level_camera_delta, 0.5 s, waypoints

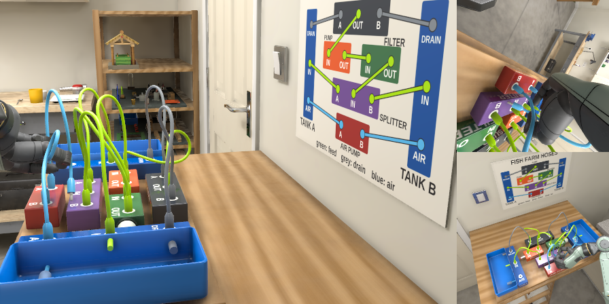R -304 253 868, 70 42 58, -72 37 60, 6, tips 22 38 129, 24 74 131, 8 52 89, -13 48 80. Base. Camera 371, 0 25 97, 100 0 0

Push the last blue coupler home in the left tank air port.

R515511516488501498500t500500500i500500500m500500500r500500500 B500500500
